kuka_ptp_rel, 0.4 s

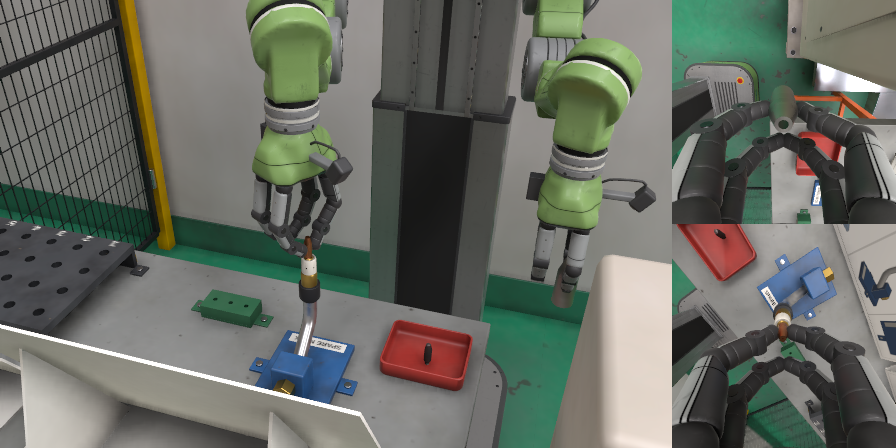R joints -17 9 57 52 105 164 151, 543 -57 189, 0 0 -100, 88 -48 0, 5, tips 18 -11 146, 18 10 146, -18 5 145, -18 -6 145. L joints 8 -31 76 69 119 149 -69, 429 246 127, 0 0 -100, 100 0 0, 19, tips 18 16 145, 18 -19 145, -18 -4 145, -18 5 145. Torso joints 824. Base. Camera 1146 204 627, -80 -28 -54, -33 95 -1

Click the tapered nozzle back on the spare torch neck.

R: PTP_REL {A1 0.70, A2 1.28, A3 1.75, A4 -5.01, A5 6.54, A6 -6.58, A7 -22.47}
R: GRIP(10.5)
R: SET_thumb({thumb_x 0.0, thumb_y -9.0, thumb_z 1.6})
R: SET_index({index_x 0.0, index_y 11.8, index_z 3.3})
R: SET_middle({middle_x 0.0, middle_y 11.4, middle_z 3.3})
R: SET_ring({ring_x 0.0, ring_y -10.5, ring_z 3.3})
L: PTP_REL {A1 0.00, A2 0.15, A3 -0.06, A4 -0.12, A5 0.02, A6 -0.02, A7 0.01}
L: GRIP(4.0)
